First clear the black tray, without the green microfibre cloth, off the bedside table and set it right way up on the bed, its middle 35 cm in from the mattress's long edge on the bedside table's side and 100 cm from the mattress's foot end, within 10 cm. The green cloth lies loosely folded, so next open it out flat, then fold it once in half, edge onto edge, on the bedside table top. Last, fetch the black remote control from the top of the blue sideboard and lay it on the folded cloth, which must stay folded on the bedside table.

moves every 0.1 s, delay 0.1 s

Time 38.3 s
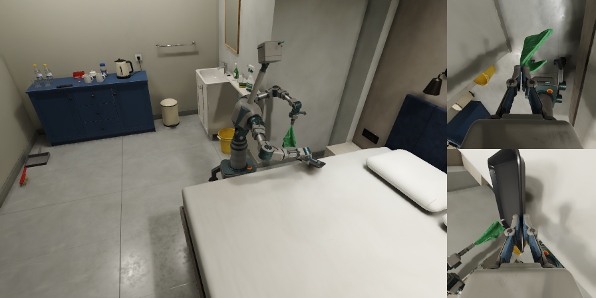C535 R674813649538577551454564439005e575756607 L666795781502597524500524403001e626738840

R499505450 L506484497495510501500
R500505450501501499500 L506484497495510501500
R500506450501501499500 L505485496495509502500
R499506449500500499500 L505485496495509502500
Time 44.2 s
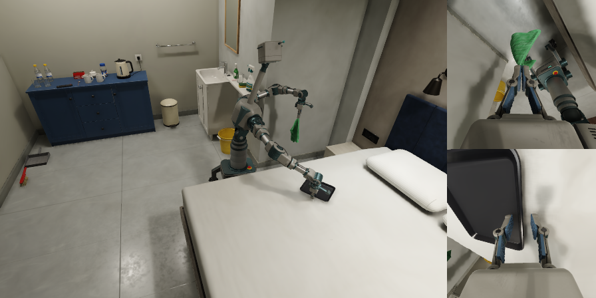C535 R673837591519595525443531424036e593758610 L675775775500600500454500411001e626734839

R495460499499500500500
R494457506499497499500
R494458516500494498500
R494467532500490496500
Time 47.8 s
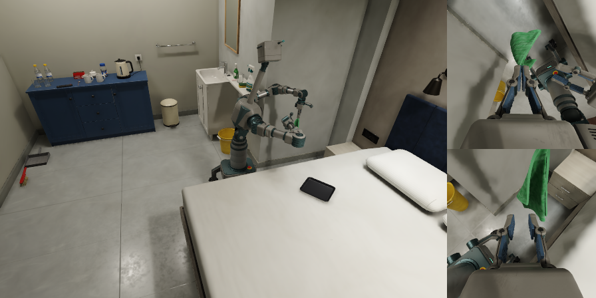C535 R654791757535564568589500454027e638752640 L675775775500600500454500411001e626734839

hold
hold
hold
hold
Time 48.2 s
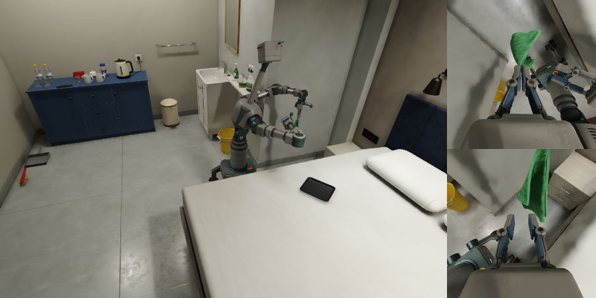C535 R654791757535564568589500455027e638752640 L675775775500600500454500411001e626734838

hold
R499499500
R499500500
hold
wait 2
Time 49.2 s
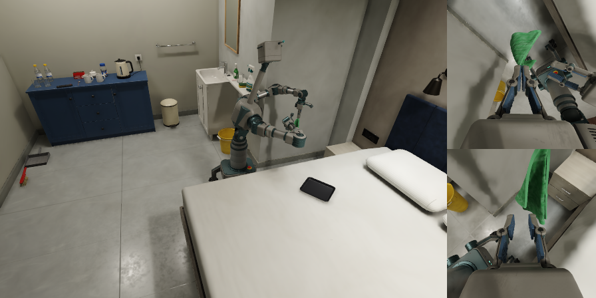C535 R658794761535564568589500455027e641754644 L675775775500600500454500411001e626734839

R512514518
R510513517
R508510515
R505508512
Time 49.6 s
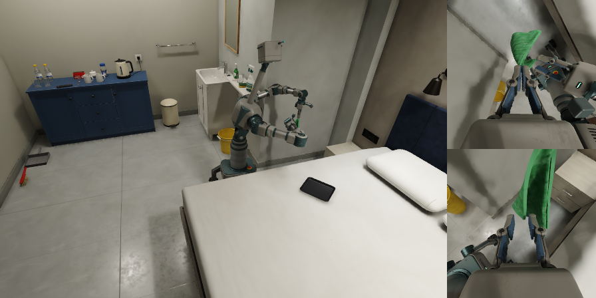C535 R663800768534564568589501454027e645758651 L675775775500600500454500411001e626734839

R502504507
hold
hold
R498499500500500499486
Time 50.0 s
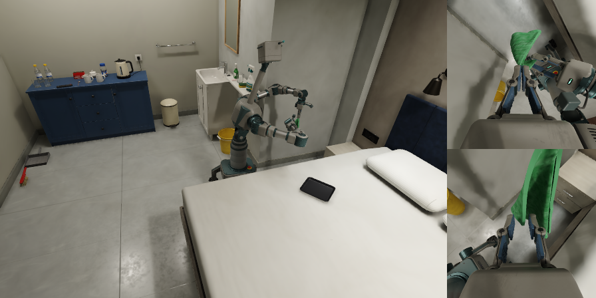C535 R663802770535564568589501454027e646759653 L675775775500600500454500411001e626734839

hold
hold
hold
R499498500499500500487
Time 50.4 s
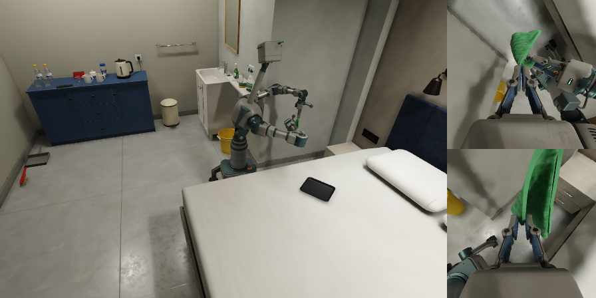C535 R663802770535564568589500454013e646760653 L675775775500600500454500411001e626734839

hold
R499498501500500500500
R499499501
hold
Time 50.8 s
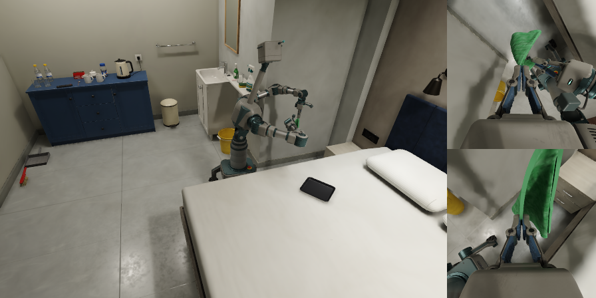C535 R663802770535564568589500454002e646760653 L675775775500600500454500411001e626734839

hold
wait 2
R504493493499501502500 L503499497498500500500
R510488484498502504500e494484488 L507499493497500500500
R515484477498502505500e490479482 L511498489496500500500
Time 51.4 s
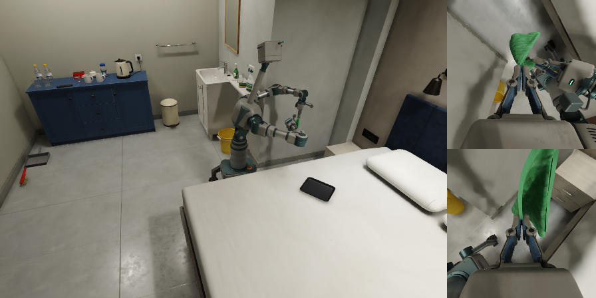C535 R666800767534566567588502453002e645756650 L677775774500600498454498411001e627735837

R517482472497503506500 L513498488494500500500
R519480471497503506500 L514499487494500500500
R519480471497503506500 L515499487494500500500
R519480471497503506500 L515498487494500499500
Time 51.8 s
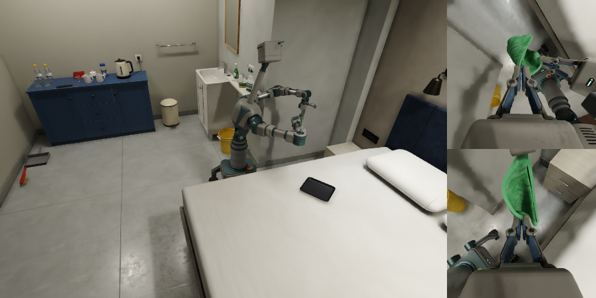C535 R673793755531570564586507450002e640750643 L682775768499600490454491411001e628736833

R519480472497503507500 L514498488494500499500
R518480472497503507500 L514498487494500499500
R519480472497503506500 L514498487494500500500
R519480471497504506500e495492496 L514498487494500500500
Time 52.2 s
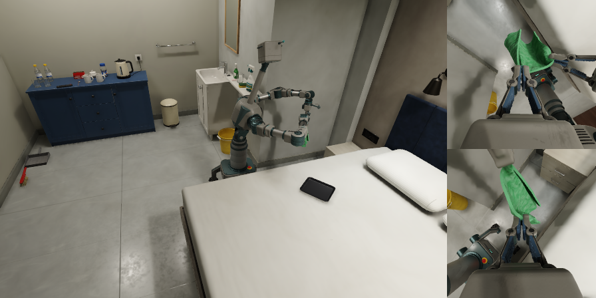C535 R683783741526576559583514445002e634746636 L690775762499598480454482413001e631738825

R518480472497504506500 L514498488494500499500
R515483476497503505500 L512499490495500499500
R512486482497502504500 L508498492496500499514
R506491491 L503498496
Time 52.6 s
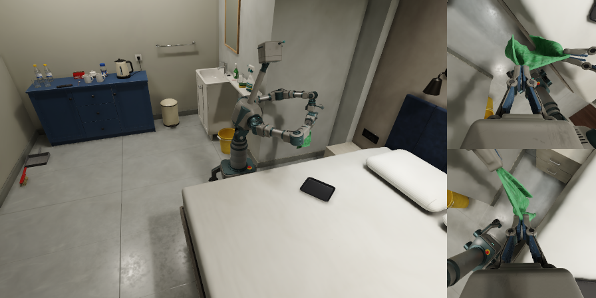C535 R691777730523580555579518441002e632743634 L696775756499596473454476414001e633740818

R501496498 L500498500
R499499501500500500500
L498499501500500500515
hold
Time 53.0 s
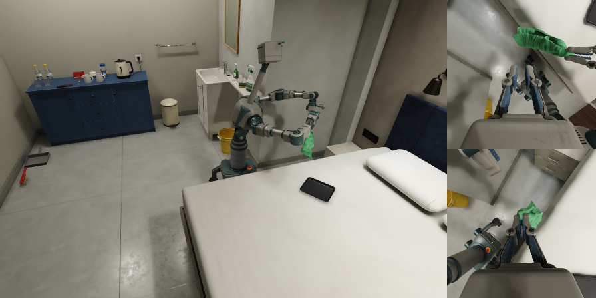C535 R691776729522581555579518441002e632743634 L696775756499596473454475415022e633740818

hold
hold
R499498501500501501500 L498498502
R500496499500503502500 L497495509
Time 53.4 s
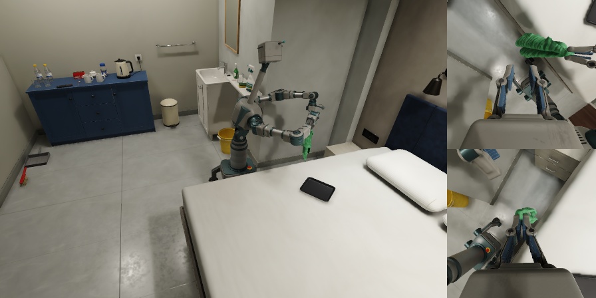C535 R691776729522581554578519441002e632743634 L696775756499596473454475415030e633740818

R503493497499506503500 L496492516499500499500
R504491496499509504500 L492490519498500495500e495496525
R505491496499510505500 L489492514498500491500e492498532
R505490495499511505500 L489498497497499487500
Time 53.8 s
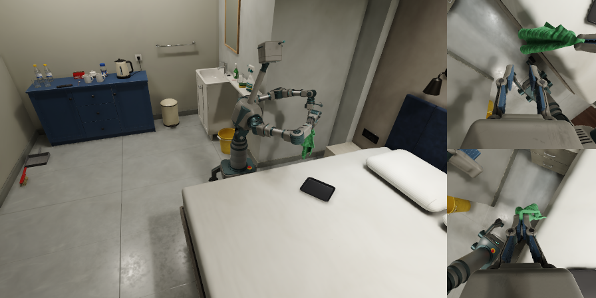C535 R693773727523583551570523432002e633741636 L694772763506596471453477415030e630739830

R506490494498511505500 L490505479497499485500
R506490493498511506500 L491508471497500484500
R505490494499511506500 L491508470496500483500
R505490495499510505500 L491508470496500483500
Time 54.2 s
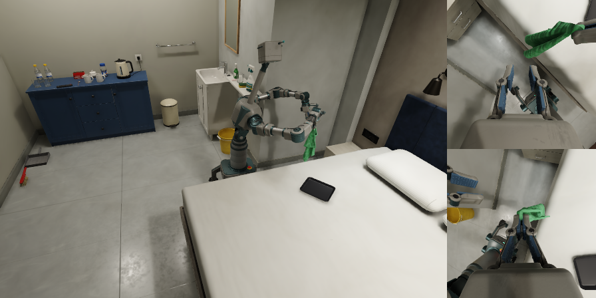C535 R696770724523586546555527421002e634738637 L690776752530589466449485415030e629742835

R505490495499510505500 L490508470496500484500
R505491494498511505500e504491509 L490508470496499484500
R505490494498511505500 L491508471496499483497
R505489495499511505500 L491506472496500484500e504506490
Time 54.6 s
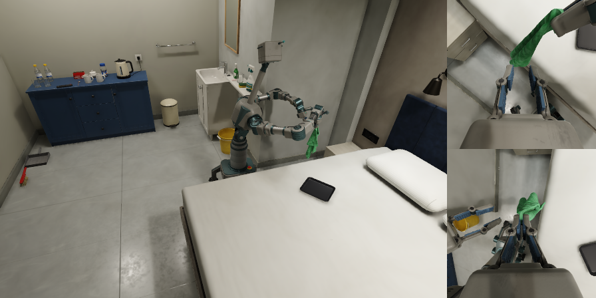C535 R699766721522589541540530413002e635734640 L687780738551577462447494415028e630744834

R505490495499511506500 L491506474497500485500
R506490495499511506500 L493505479498500488500
R506491495499510505500 L495503486498500492500
R505490495498510505500 L497500494499500496500
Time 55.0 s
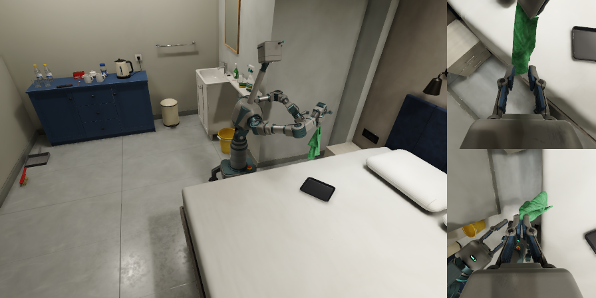C535 R702763719520591536523532408002e636732643 L684782729564565459447500415027e631747830

R505489495498511505500
R505489495499511505500 L498498501
R505491495499511505500
R505490494499511505500
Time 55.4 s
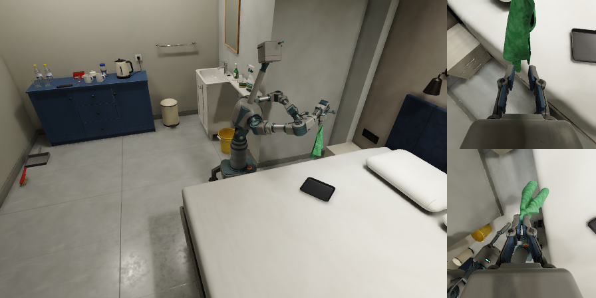C535 R705759716518593532505531405002e638729646 L683782728565564459447500415027e631747829

R505490494498511505500
R504490495498510506500 L499498501
R505490495499510506500e504491513
R505490495499511505500e504493512
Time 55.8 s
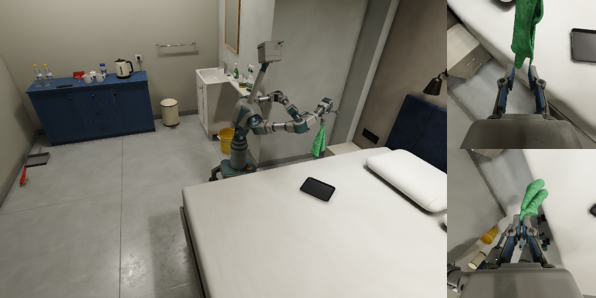C535 R707756714514595528490530405002e639727649 L684782728565564459447500415027e631747829

R505489495498511505500e506496514
R505490495498510505500e506495515
R504490495499510505500
R503490496499509504500
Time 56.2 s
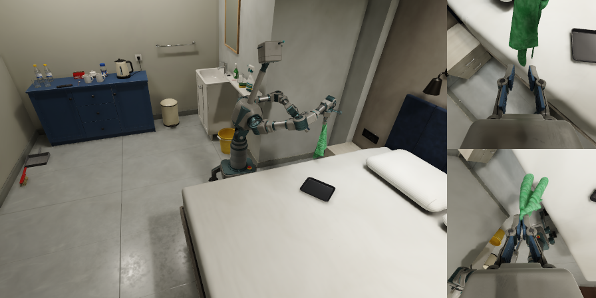C535 R710752711509597524471526408002e640723655 L684782728565564459447500415027e631747829

R503492497499508503500
R501495498499505502500
hold
R498498501500500500500
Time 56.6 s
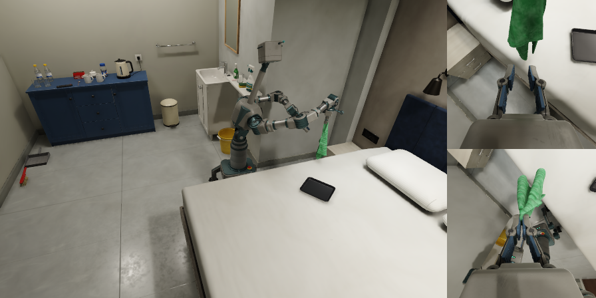C535 R711751710507597523463524410002e641722657 L684782728565565459447500415027e631747829

R498498501
hold
hold
hold
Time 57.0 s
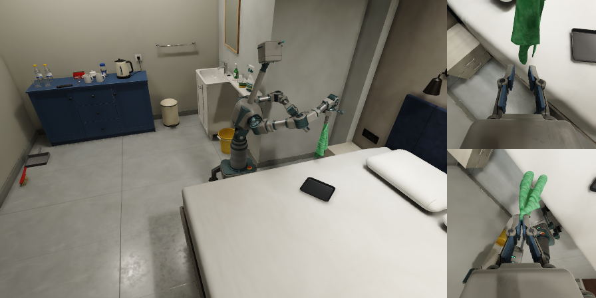C535 R711750710507597523463524410002e641722657 L684782728565565459447500415027e631747829

hold
hold
hold
hold
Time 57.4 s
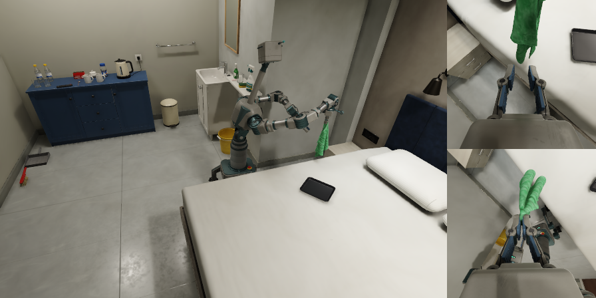C535 R711751710507597523463524410002e641722657 L684782728565565459447500415027e631747829

hold
hold
hold
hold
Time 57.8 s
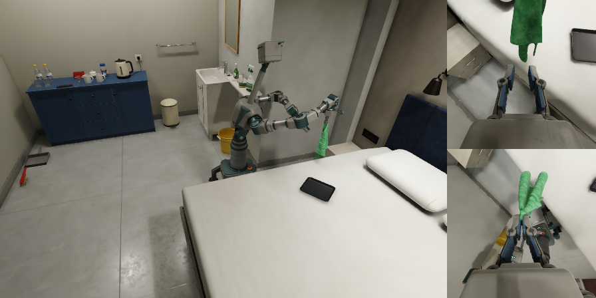C535 R711751710507597523463524410002e641722657 L684782728565565459447500415027e631747829

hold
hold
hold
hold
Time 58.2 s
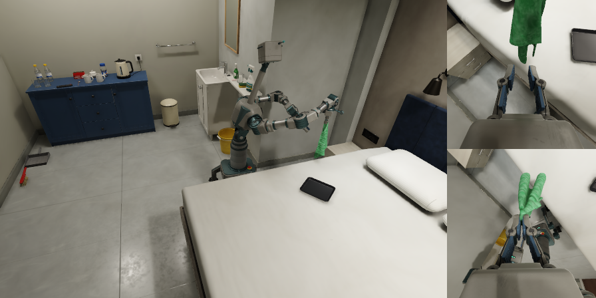C535 R711751710507597523463524410002e641722657 L684782728565565459447500415027e631747829

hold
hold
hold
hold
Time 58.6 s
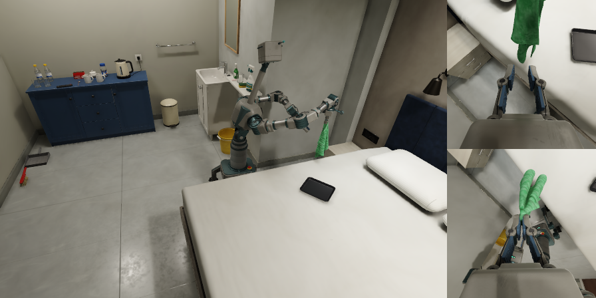C535 R711751710507597523463524410002e641722657 L684782728565565459447500415027e631747829

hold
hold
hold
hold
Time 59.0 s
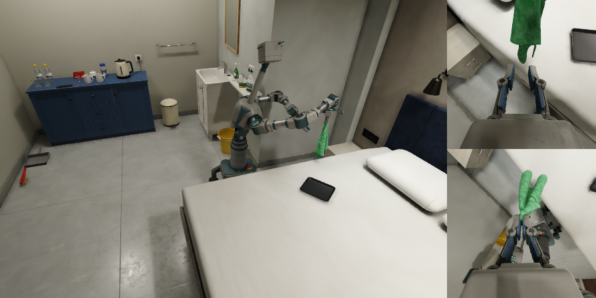C535 R711751710507597523463524410002e641722657 L684782728565565459447500415027e631747829

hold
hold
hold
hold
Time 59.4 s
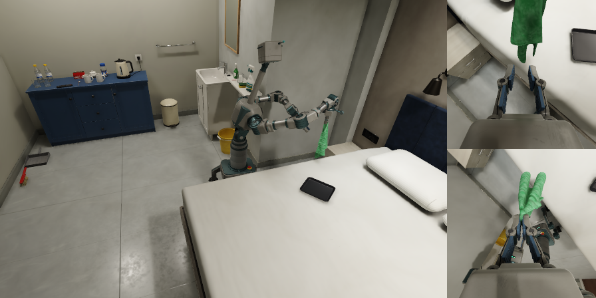C535 R711751710507597523463524410002e641722657 L684782728565565459447500415027e631747829

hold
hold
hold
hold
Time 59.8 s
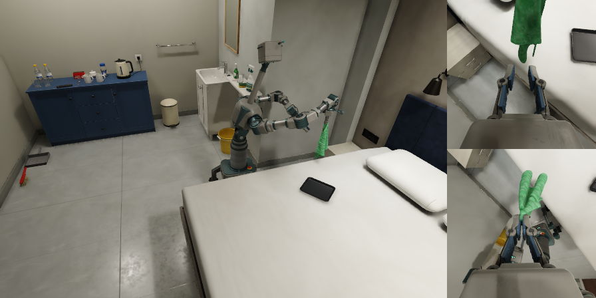C535 R711751710507597523463524410002e641722657 L684782728565565459447500415027e631747829

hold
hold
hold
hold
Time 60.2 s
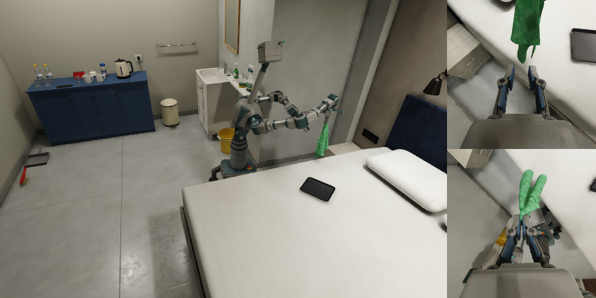C535 R711750710507597523463524410002e641722657 L684782728565565459447500415027e631747829

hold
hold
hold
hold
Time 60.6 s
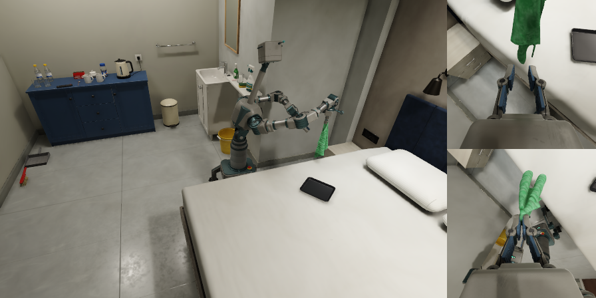C535 R711751710507597523463524410002e641722657 L684782728565565459447500415027e631747829

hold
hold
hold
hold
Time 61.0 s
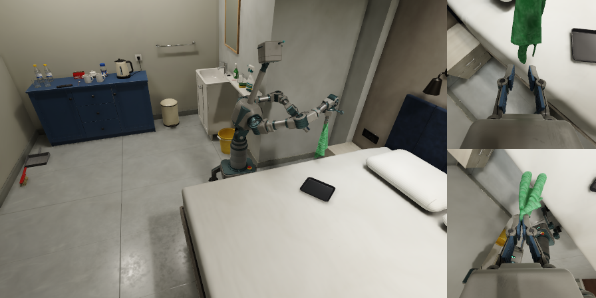C535 R711751710507597523463524410002e641722657 L684782728565565459447500415027e631747829

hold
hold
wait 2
R498498502500503500500 L499498499500497499500
R498499502500506500500 L498498498499493499500
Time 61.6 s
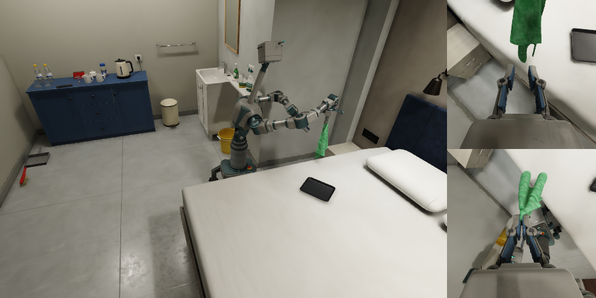C535 R711751710507597523462524410002e641722657 L684782728565564460447500415027e632747829

R498499502500509500500 L497499496500491500500
R498498503500510500500 L497499495500490500500
R498498504500510499500 L497499495500490500500
R497498504500510499500 L497499496500489500500e503497482
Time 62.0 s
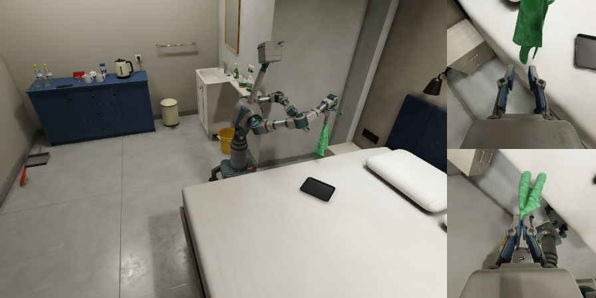C535 R711751711510597522451524416002e640721656 L683783726570564469460500409027e633747822

R497498503500510500500 L497498496500489500500
R498498504500510500500 L497498496500490500500
R498498504500510500500 L498499496500490499500
R497498504500510499500 L498499496500489499500
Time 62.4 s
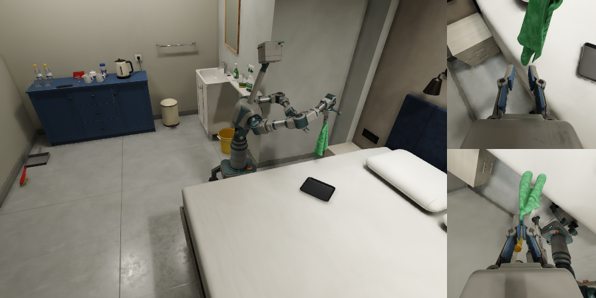C535 R711751712513597520439524425002e640721656 L682783724574564480475500403027e634746814

R497498503500510499500 L497499496500489500500
R498498503500511500500e500496504 L496499496500490500500
R498499504500511500500 L497499497500491500500
R497498504499510499500 L497498498500492500500
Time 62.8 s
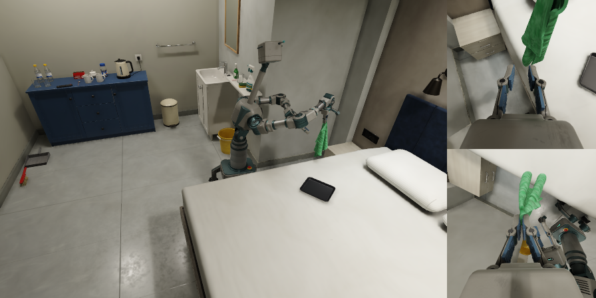C535 R710751713516597518428524435002e639719656 L681783722576564492490500400027e634745806

R497498503499510500500 L498498499500495500500
R498498503500510500500
R498498504500510500500
R497498504500510499500
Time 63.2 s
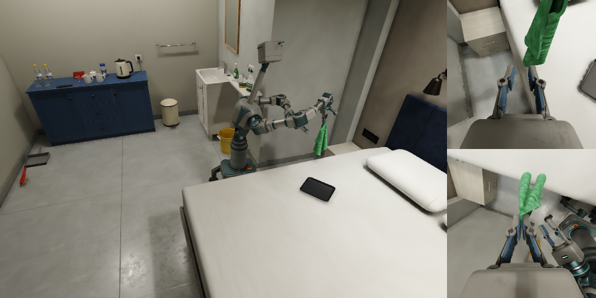C535 R710751715519597515419524447002e639718657 L681783721576564497496500400027e634746804

R497498504500510499500
R498498503500510500500
R498498503500510500500
R498498503500510499500
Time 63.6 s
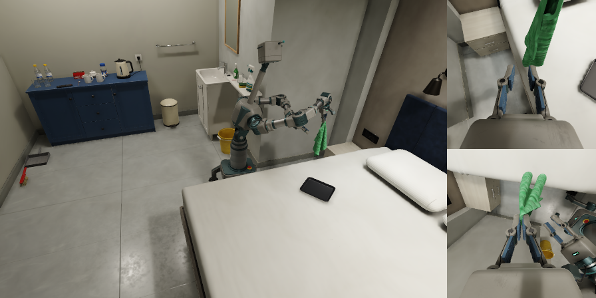C535 R709751716521597512411524460002e639717658 L681783721576564497496500400027e634745804

R497498504500510499500
R497498504500510500500e501497506
R498498503500509500500e501495507
R498498502500508500500
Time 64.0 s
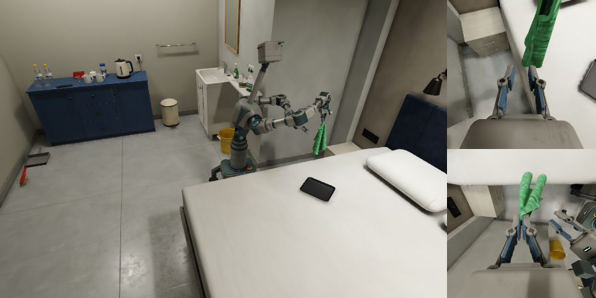C535 R709751717523597509407524474002e638715659 L681783721576564497496500400027e634745804

hold
R498498501
hold
hold
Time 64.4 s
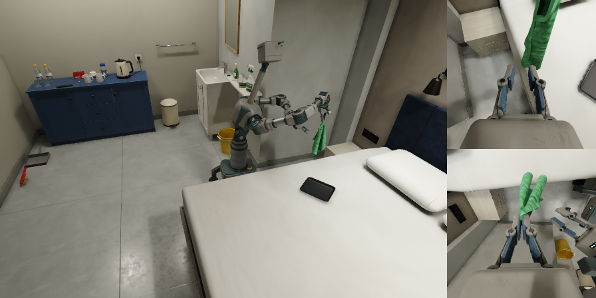C535 R709751718523597508405524479002e638714659 L681783721576564497496500400027e634745804

hold
hold
R498498501
hold
